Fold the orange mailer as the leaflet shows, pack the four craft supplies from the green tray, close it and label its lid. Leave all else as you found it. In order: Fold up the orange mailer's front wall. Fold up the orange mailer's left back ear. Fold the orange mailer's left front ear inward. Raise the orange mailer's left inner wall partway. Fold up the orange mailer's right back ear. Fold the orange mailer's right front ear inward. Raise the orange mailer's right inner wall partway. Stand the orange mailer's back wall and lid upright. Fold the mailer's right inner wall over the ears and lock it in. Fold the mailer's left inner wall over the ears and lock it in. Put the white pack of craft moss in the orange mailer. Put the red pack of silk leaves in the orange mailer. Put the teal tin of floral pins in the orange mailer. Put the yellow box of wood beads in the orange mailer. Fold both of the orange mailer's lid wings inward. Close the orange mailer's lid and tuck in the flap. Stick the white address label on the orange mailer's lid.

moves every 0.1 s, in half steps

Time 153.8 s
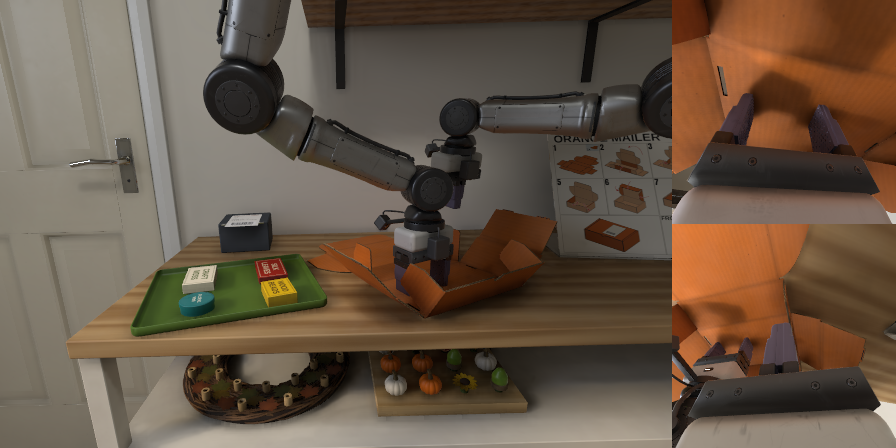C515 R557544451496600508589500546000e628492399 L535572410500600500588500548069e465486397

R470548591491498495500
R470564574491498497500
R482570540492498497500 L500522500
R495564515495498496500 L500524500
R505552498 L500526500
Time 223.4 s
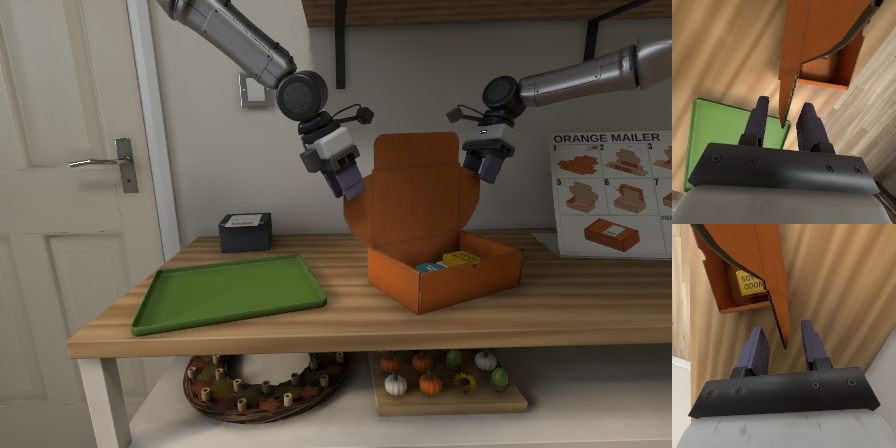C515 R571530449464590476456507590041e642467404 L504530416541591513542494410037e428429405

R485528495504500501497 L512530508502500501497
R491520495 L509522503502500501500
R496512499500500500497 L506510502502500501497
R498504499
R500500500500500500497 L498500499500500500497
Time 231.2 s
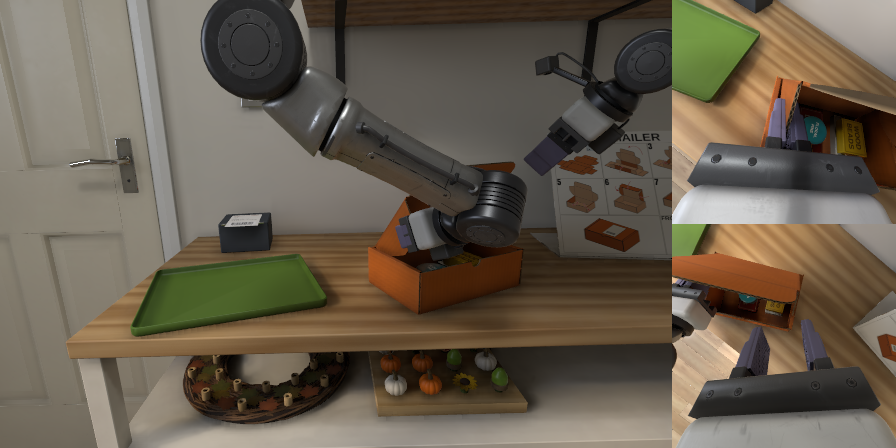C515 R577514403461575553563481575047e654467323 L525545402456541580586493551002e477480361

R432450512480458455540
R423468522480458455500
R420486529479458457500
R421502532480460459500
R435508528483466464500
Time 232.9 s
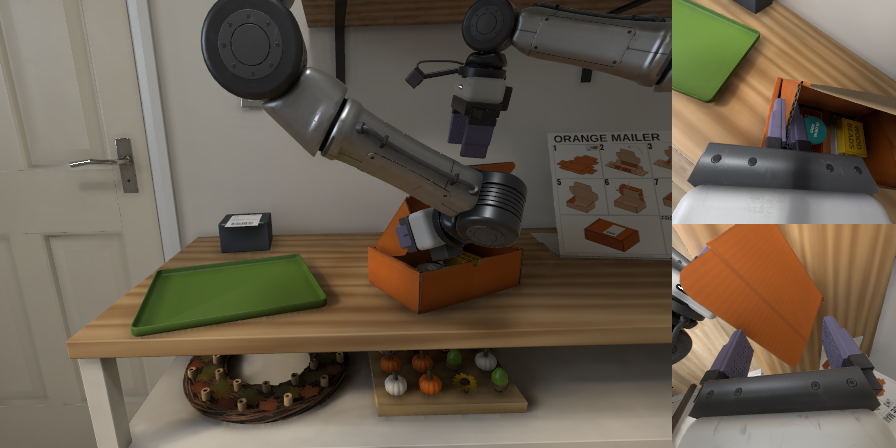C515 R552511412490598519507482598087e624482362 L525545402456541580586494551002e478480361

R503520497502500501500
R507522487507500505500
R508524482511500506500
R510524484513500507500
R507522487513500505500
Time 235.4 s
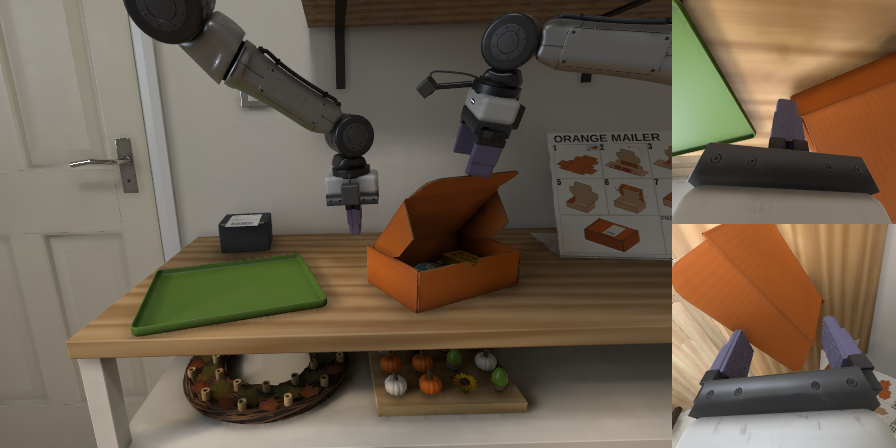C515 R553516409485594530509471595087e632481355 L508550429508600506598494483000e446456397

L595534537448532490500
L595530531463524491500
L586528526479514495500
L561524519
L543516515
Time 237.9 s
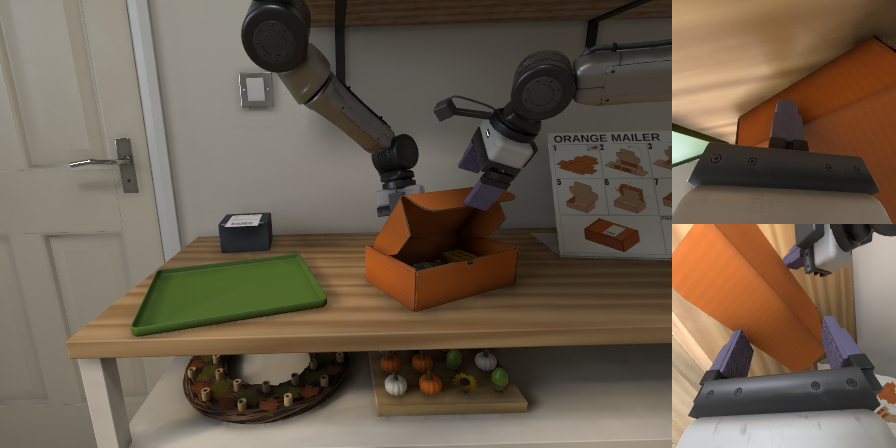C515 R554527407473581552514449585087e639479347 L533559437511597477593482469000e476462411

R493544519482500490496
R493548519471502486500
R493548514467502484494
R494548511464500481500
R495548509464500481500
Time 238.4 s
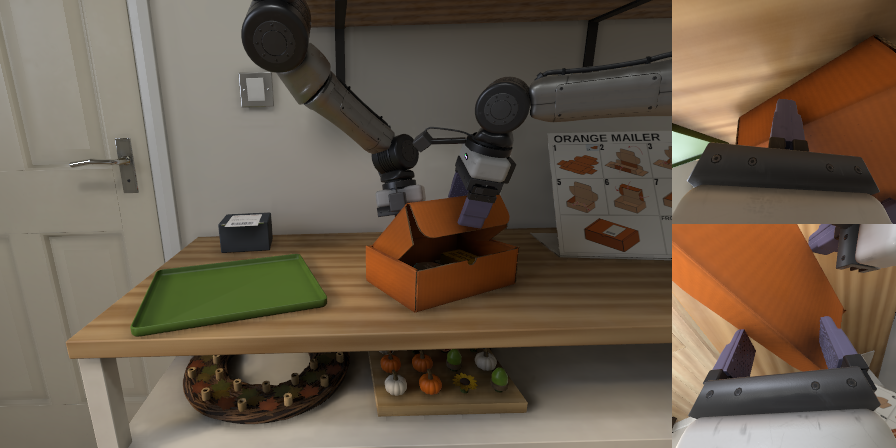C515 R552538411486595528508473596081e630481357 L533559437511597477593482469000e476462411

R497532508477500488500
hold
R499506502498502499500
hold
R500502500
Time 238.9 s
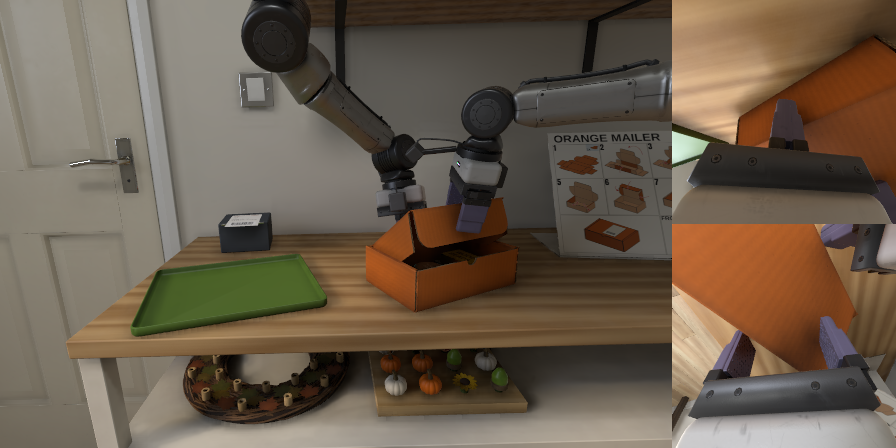C515 R552541411489597521507479598081e626482361 L533559437511597477593482469000e476462411

R500502500500500500497
R500502500500500500509
hold
hold
R499502502499502502500
R499502502
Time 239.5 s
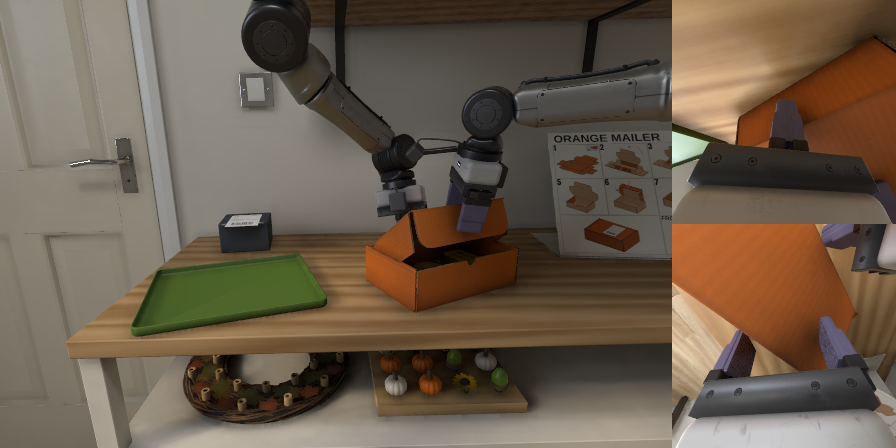C515 R552541411489597521507480598081e627482361 L533559437512597477593482469000e476462411

hold
R500500500500500500500 L500500500
hold
hold
hold
hold
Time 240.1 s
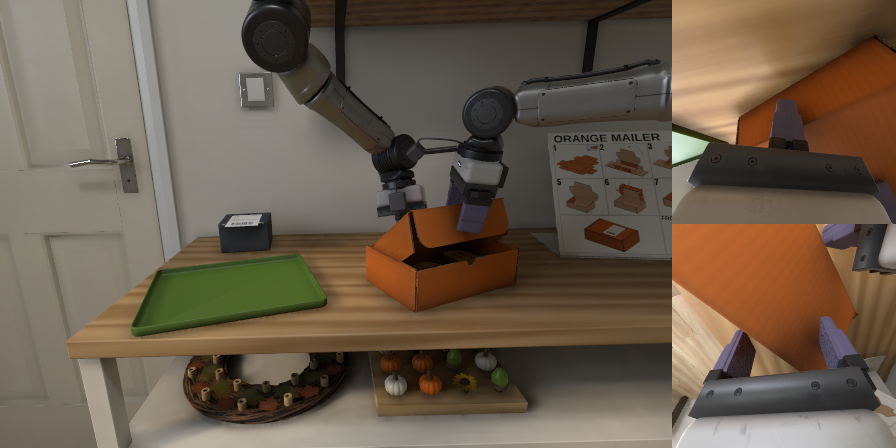C515 R552541411489597521506480598081e627482361 L533559437512597477593481469000e476462411

R497512508493504495500 L501500496
R496524511489504494500 L504502495
R498532506498504499500 L504502495499498502500
R505532493511502506500
R507532486518502508500
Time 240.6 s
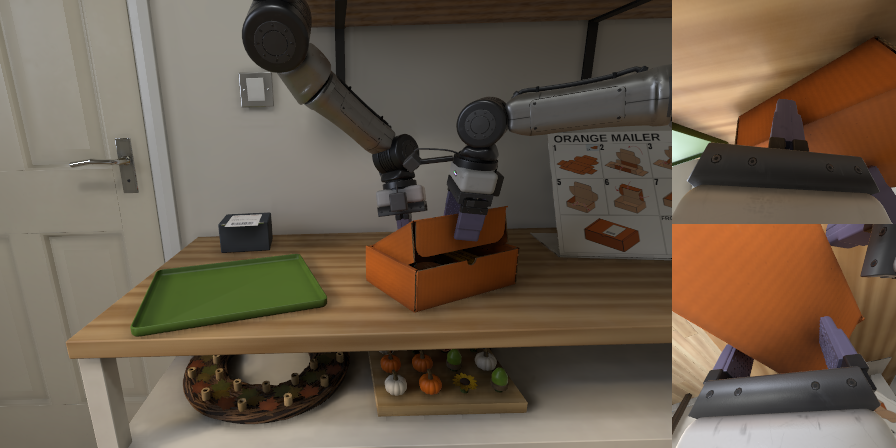C515 R552545412490597521508480598081e625482361 L533559437511597477594483470000e476462411

R508528482516502508513
R508522477503502503500
R507516475491502497500
R502514482485502495500
R502514488483502494500
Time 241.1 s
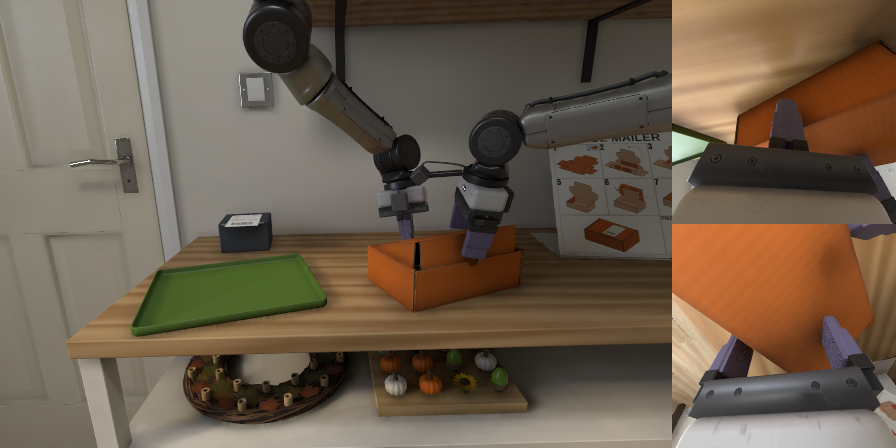C515 R553550407490597523508478597092e626482358 L534559436511597477594482470000e477463411

R502516494479502493500
R504518495474500489500
R504518495474500489500
R501518496476500490500
R501514498478500490500
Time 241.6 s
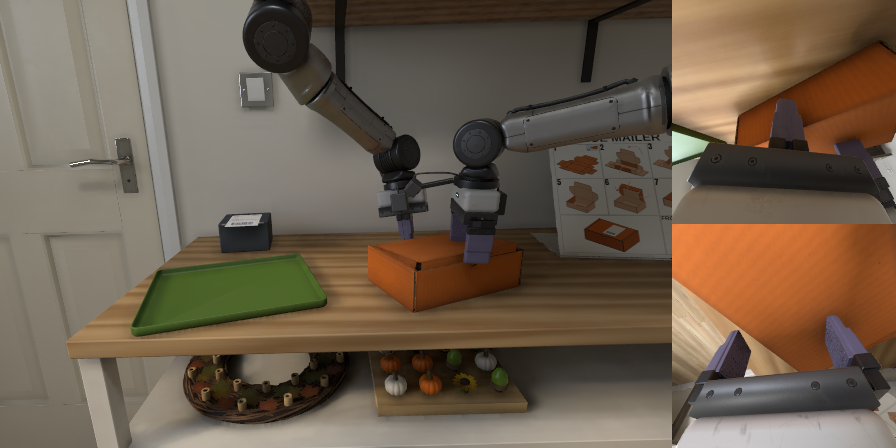C515 R554554406498600505508496600094e620482363 L534559436511597477594482470000e476463411

R500508500482500492500
R500504500489500496500
R500504500494500498500
hold
hold
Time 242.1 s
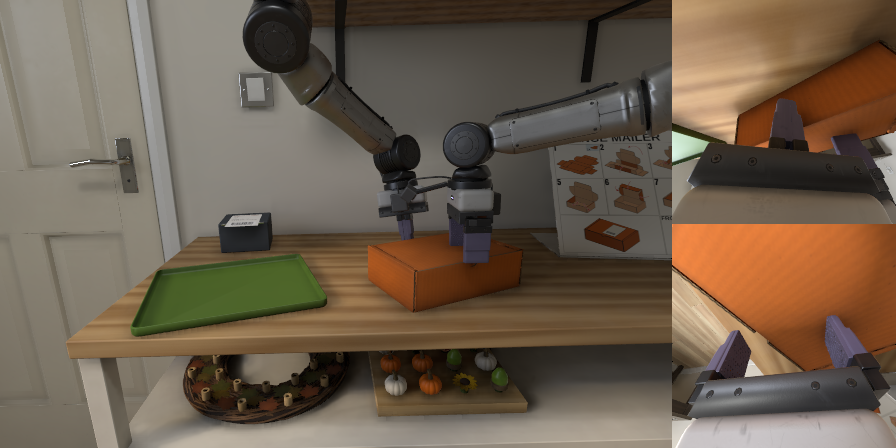C515 R554555406502600496508504600094e617482366 L534559436511597477594482470000e476463411

R500490500 L489490500
R500474500500502500500 L474478502
R497460508500516500500 L454470499
R495454515500534500460 L440466490502502501500
R490460528502550501460 L423468477511510506500
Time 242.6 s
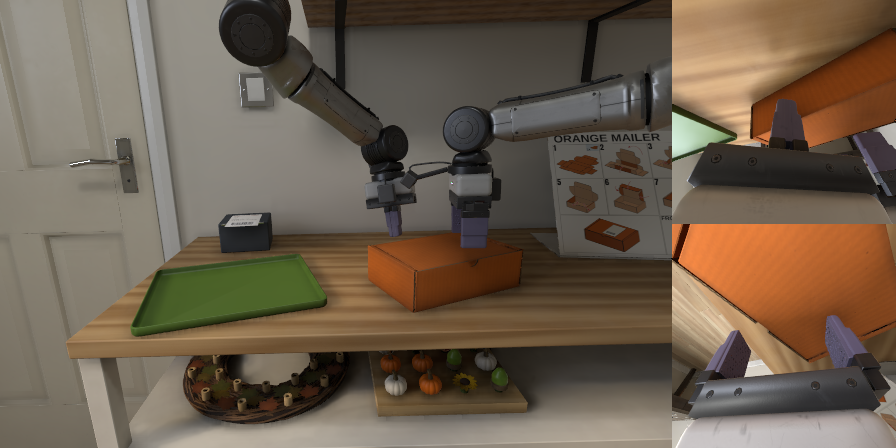C515 R553547407502600496520504598094e618483364 L525554435511597477594483470000e466459410

R484470539503562499460 L411474469521518514522
R483480547503566499500 L405478463528522518500
R483484549504568499500 L407478463531526519500e422466468
R485486550504568499460 L413480463533526520500e431468467
R483486549504566499460 L419482465531524519500
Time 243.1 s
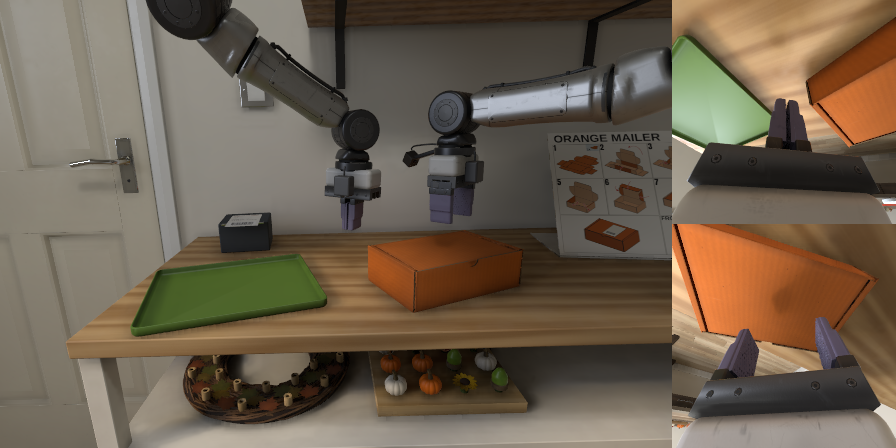C515 R549542419500600498571501570067e606482363 L502547426493600502586507450006e445451403

R485488548504562499500 L435486473524520515500
R488490540503554499500 L452488481517514512500
R493494525503534499500 L475494491509508505500
hold
L500500500500500500500
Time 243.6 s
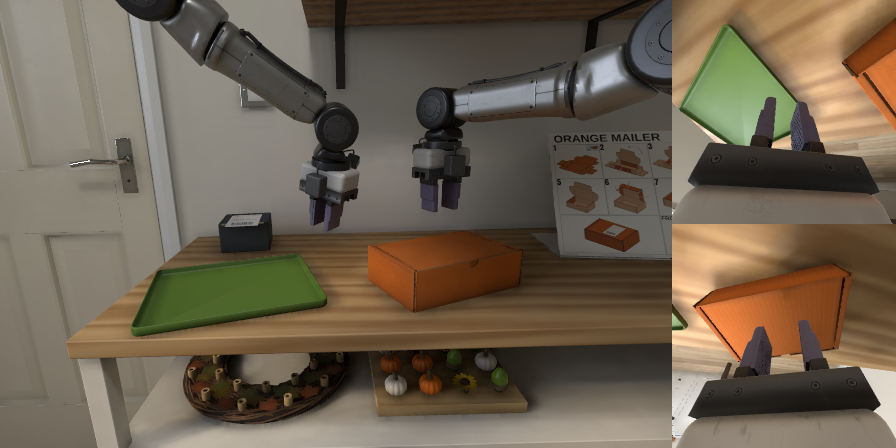C515 R546540427500600500592500539036e597481365 L491545422486598516579521443022e437448397

hold
hold
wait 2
R500498500
Re502508501 Le497504503
Re503518499 Le493508502
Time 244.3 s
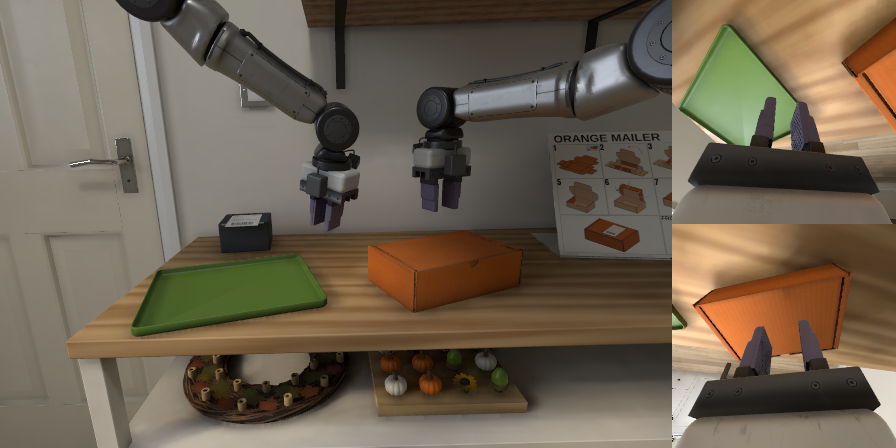C515 R547539427500600500592499539036e597481364 L491545422486598516579521443022e437448397

Re501526498 L500498500e489514502
R500498500e499532496 Le485516501
Re499536496 Le485518501
Re499540497 Le485522501
Re499540497 Le485522501
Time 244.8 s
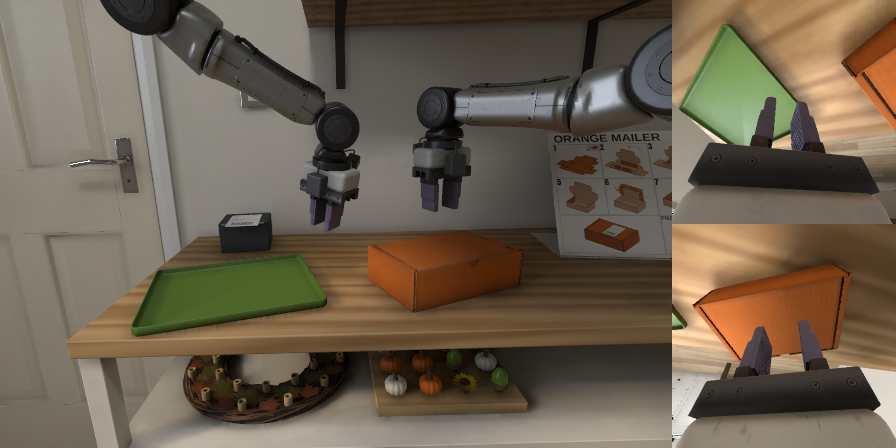C515 R547539427500600500592499539036e598490363 L491545422486598516580521443022e433452397

R500500500e498540499 Le485522499
Re498536499 L500500500e487520500
R500502500e498532499 Le489518500
Re497526501 L500502500e491516501
Le496512501
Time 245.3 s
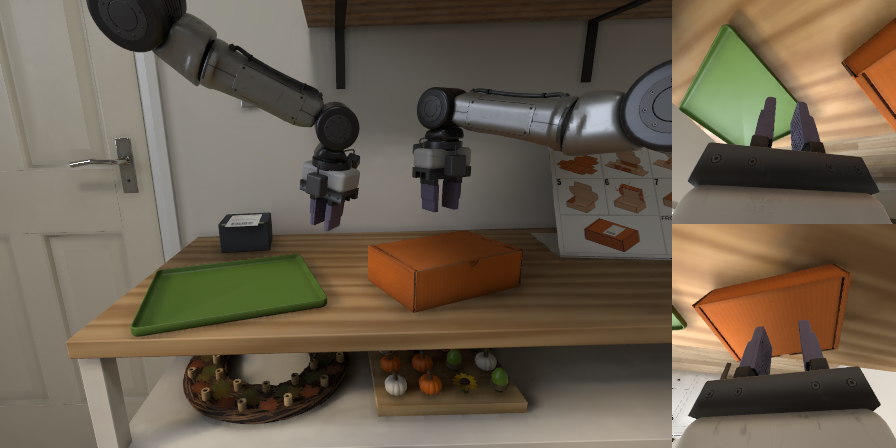C515 R547539427500600500592500539036e597499363 L491545422486598516580521443022e430457397

hold
hold
hold
hold
L485502507509506505500
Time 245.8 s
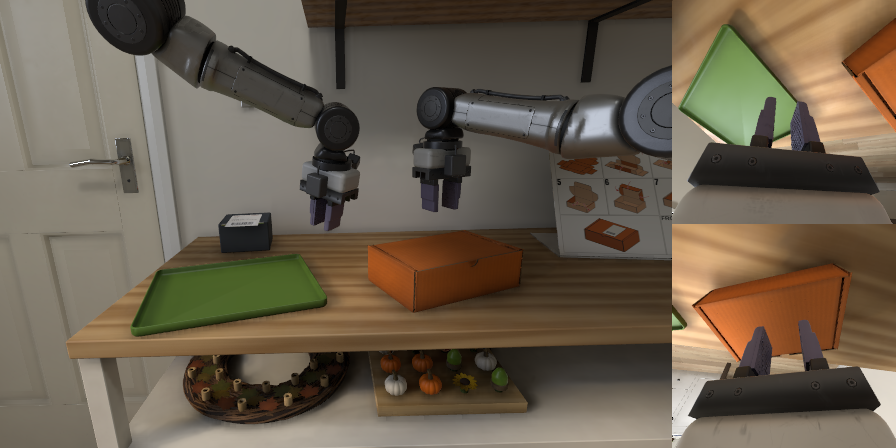C515 R547539427500600500592499539036e597500363 L491545422486598517579521443022e430458397

L466504518519514513500
L444506527528522518500
L433506534534530523500
L425506539540534525500
L422506541543534528500
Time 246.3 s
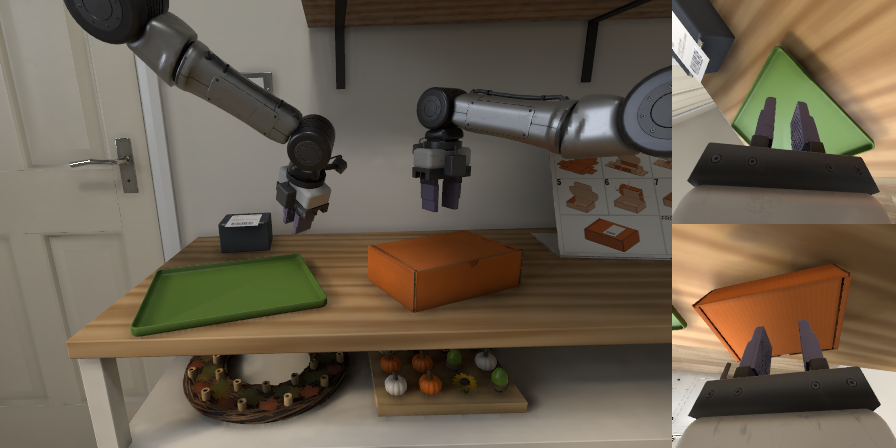C515 R547539427500600500592499539036e597500363 L475546431476584548558552437022e425455393

L420504542545534529500e481490476
L422504541544534526500e486492480
L422502541544536526500e490496481
L424502541543536528500e495502483
L428506543543534528500e503512491
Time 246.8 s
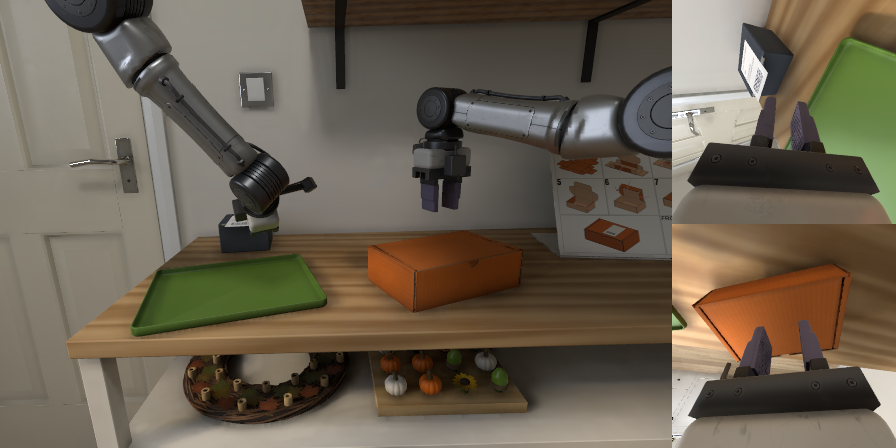C515 R547539427500600500592499539036e597500363 L454547441480552583522585452022e422454387

L433510546544532526500e513522498
L444518550533526520500e522530510
L457526551521518514500
L470526544511508506500
L480522533
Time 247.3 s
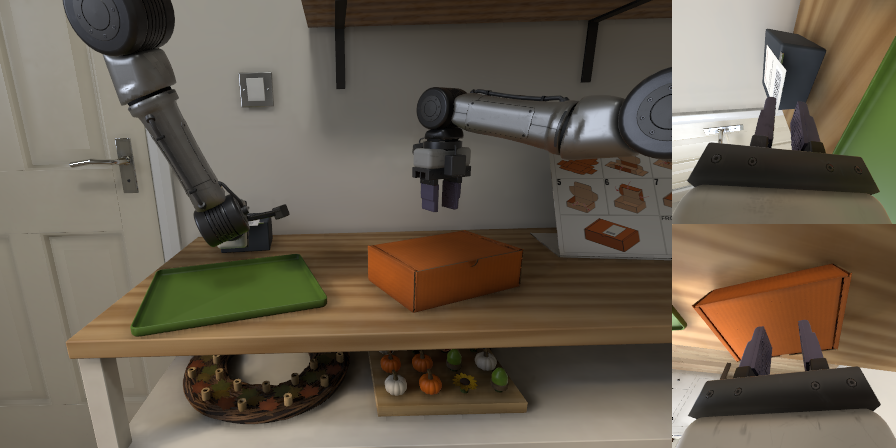C515 R547539427501600500592499539036e597500363 L442553454490530595503595470022e428461389

L490512518500500500500
hold
hold
hold
hold
L497504520527500503500
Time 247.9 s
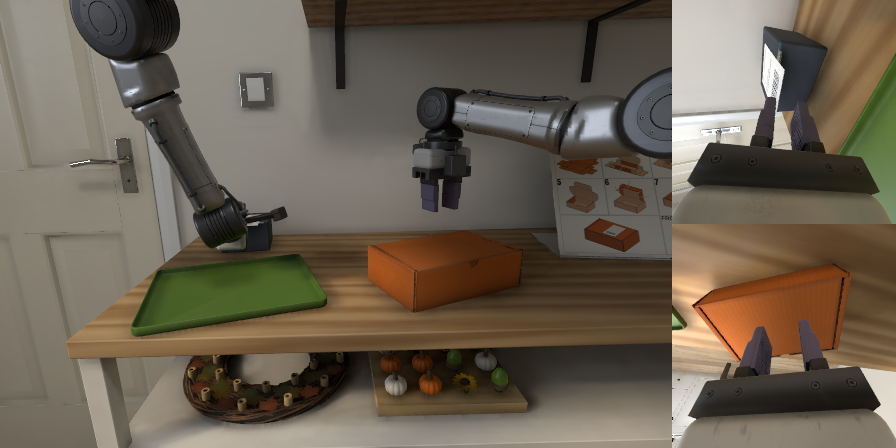C515 R547539427500600500592499539036e597500363 L441554455490529595503596471022e429462390

L497508539549498506500
L504508542547500506500
L501502539531500502500
L495498532516500502500
L498500523504498499497
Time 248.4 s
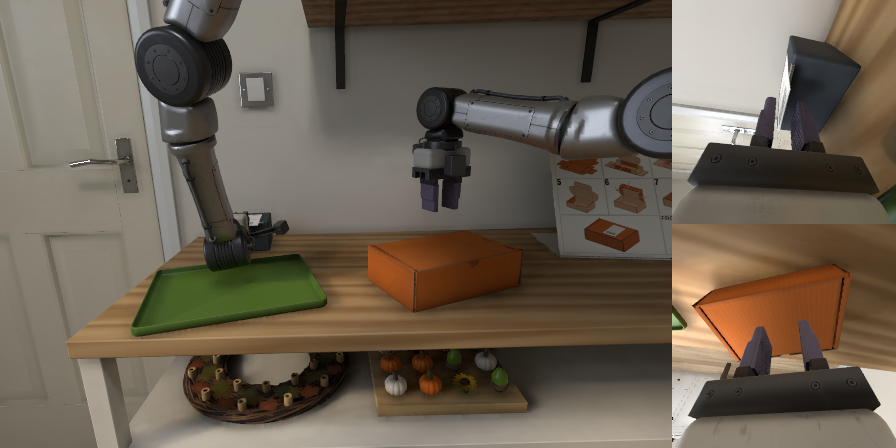C515 R547539427500600500592499539036e597500363 L441554465490499599500600501022e446477393

L500500511500498500500
hold
hold
hold
L500502500500500500497
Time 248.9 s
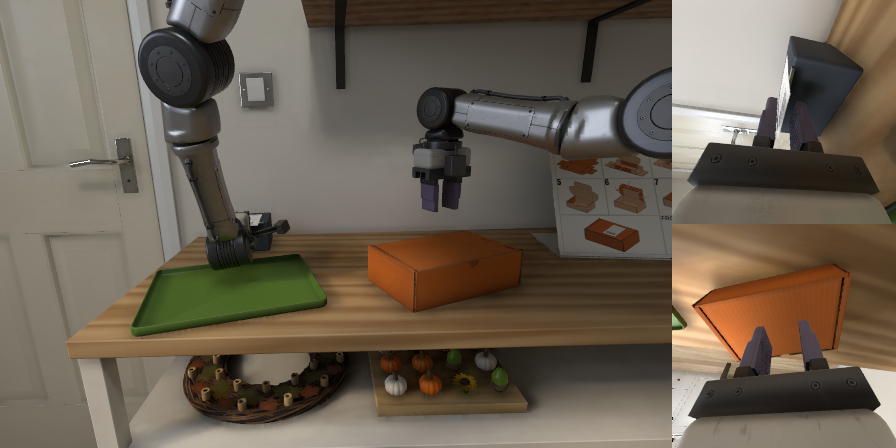C515 R547539427500600500592499539036e597500363 L441554466489499599500600501016e446477394

hold
L501500498500500500497
hold
L500500500500500500497
hold
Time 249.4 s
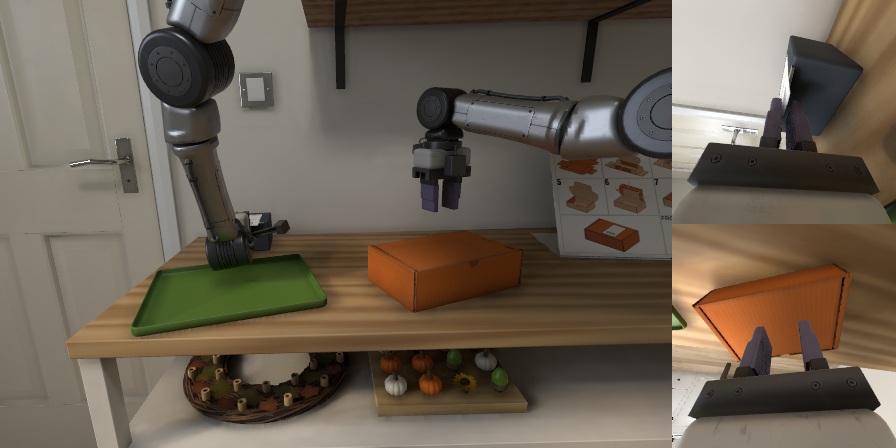C515 R547539427500600500592499539036e597500363 L441555466489499599500600501010e446478394

L500500500500502500497
hold
L500500500500500500497
hold
L500504500
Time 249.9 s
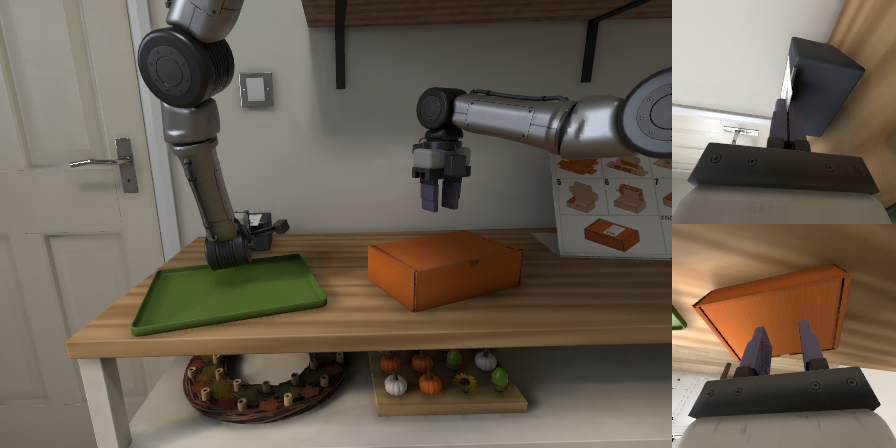C515 R547540427500600500592499539036e597500363 L441554466490498599500600502000e446477394

hold
hold
L500498500
L500492500
L501480498
L500470494
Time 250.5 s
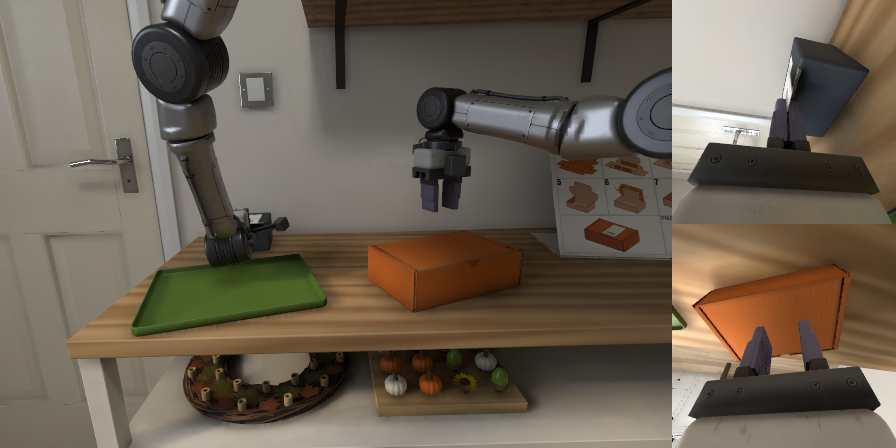C515 R547539427500600500592499539036e597500363 L441552466489499599500600501000e443475394

L502464484e456460499
L507460475
L528460457500498500500
L552468438498498499500
L570482427496496499500
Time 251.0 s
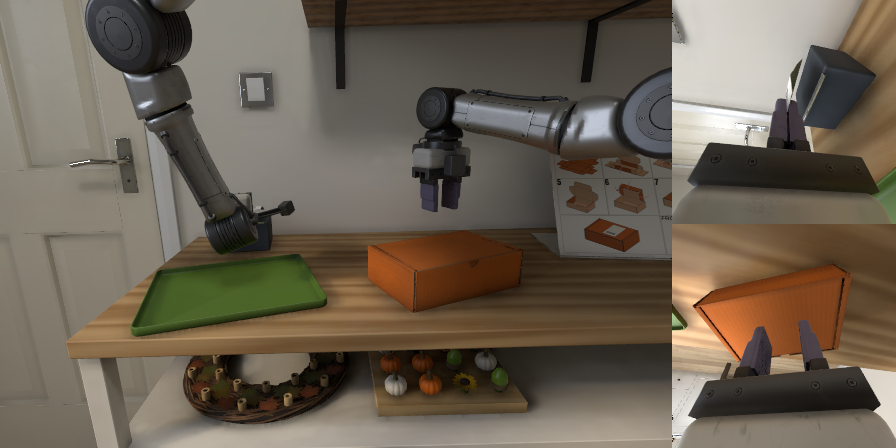C515 R547539427500600500592500539036e597500363 L446543457488500599500600500000e432466390

L578492428496494499500
L583498427496492499500
L585500428496492499500e515524486
L585500428496492499500e523528489
L583500427498492499500e526532486
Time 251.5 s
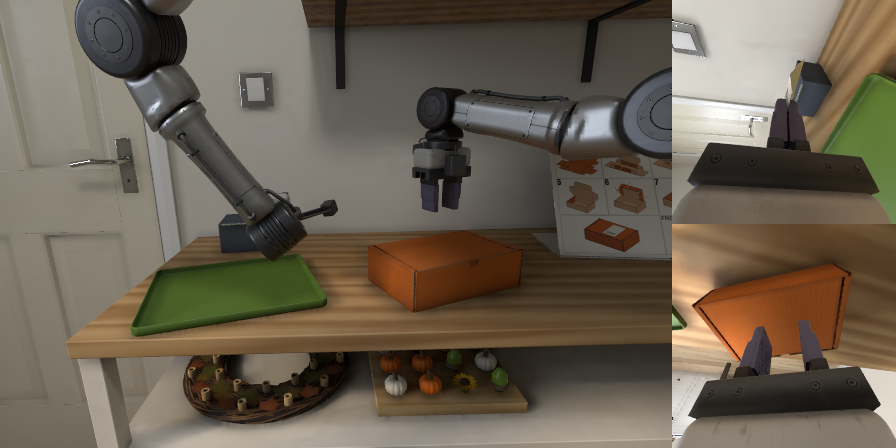C515 R547539427500600500592499539036e597500363 L467541438481505598501600495000e433470385

L583502427496494499500
L583502427496494499500
L582500429496492499500
L582500429496492499500e538548446
L583500427496492499500e540550421
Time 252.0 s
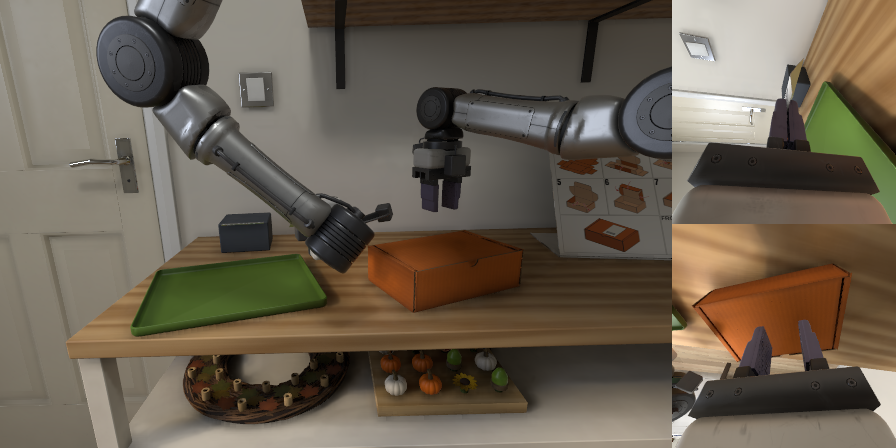C515 R547539427501600500592499539036e597500363 L489541419475509596503600492000e442481377

L581500425496492501500e544548410
L584500430496492499500e553546408
L588500437496492499500e562542407
L593502452496494499500e576540423
L601502472496494499500e588538437
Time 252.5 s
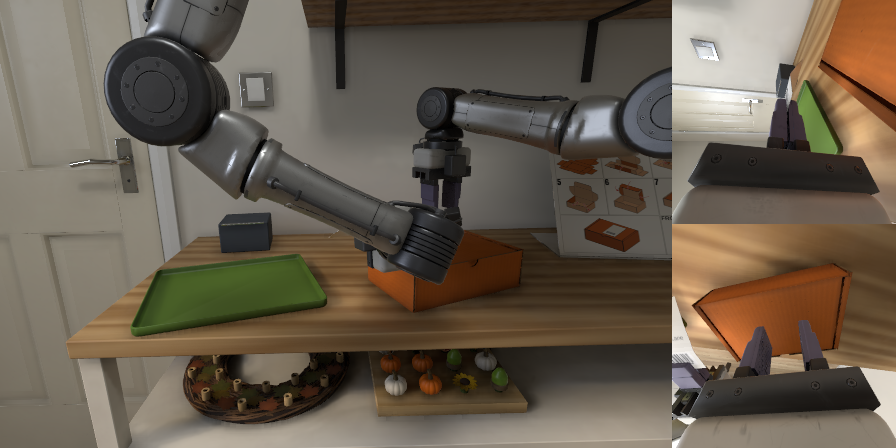C515 R547539427500600500592499539036e597500363 L511542402468513594504599488000e457492354

L604504498496492499500e597536466
L607506516496492499500
L604506530496494499500
L602504536496494499500
L594504533496496499500
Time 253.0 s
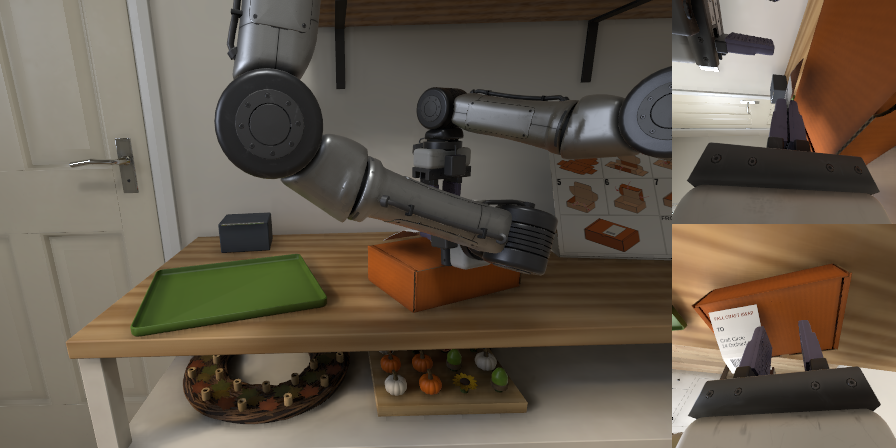C515 R547539427501600500592499539036e597500363 L539543406462516591506599485000e484500352

L582504531
L562504524
L542502515
L521502507
hold
